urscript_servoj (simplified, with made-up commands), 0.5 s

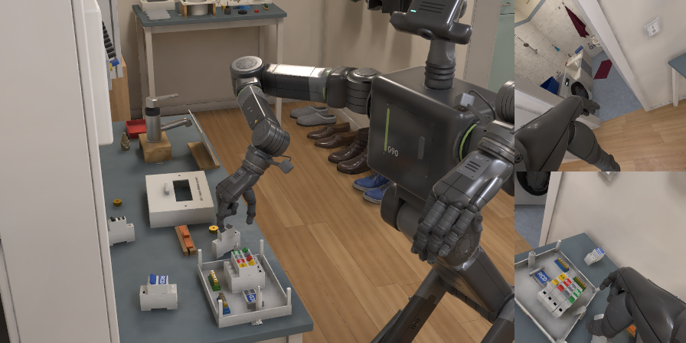R joints 88 59 -100 132 43 -74 83, 411 -201 136, 0 0 -100, 100 -2 0, 39, tips 15 10 125, 15 84 125, 6 43 73, -10 40 63, -22 39 57. L joints 96 74 -46 97 83 -104 19, 409 444 447, 0 0 -100, -100 0 0, 96, tips 15 12 123, 21 -106 124, 4 -106 125, -13 -107 122, -28 -104 102. Torso joints 315. Base. Camera 1104 1034 991, -47 -76 -45, -86 52 1
right: servoj([1.5379, 1.0371, -1.7522, 2.2995, 0.7425, -1.2833, 1.4489])
right: rq_move(152)
right: set_thumb([0.015, 0.010, 0.125])
right: set_index([0.015, 0.084, 0.125])
right: set_middle([0.006, 0.043, 0.073])
right: set_ring([-0.010, 0.040, 0.063])
right: set_little([-0.022, 0.039, 0.057])
left: servoj([1.6713, 1.2985, -0.7958, 1.6985, 1.4543, -1.8090, 0.3315])
left: rq_move(0)
left: set_thumb([0.015, 0.012, 0.123])
left: set_index([0.021, -0.106, 0.124])
left: set_middle([0.004, -0.106, 0.125])
left: set_ring([-0.013, -0.107, 0.122])
left: set_little([-0.028, -0.104, 0.102])
set_torso([0.315])
set_base([0.000, 0.000, 0.0000])

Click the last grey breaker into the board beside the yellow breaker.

right: servoj([1.5419, 1.3855, -1.8523, 2.2707, 0.8037, -0.8752, 0.9710])
right: set_middle([0.006, 0.043, 0.074])
right: set_ring([-0.010, 0.040, 0.065])
right: set_little([-0.022, 0.039, 0.059])
left: servoj([1.6773, 1.2948, -0.7940, 1.6919, 1.4521, -1.8154, 0.3276])
set_torso([0.313])
set_base([0.000, 0.000, 0.0003])
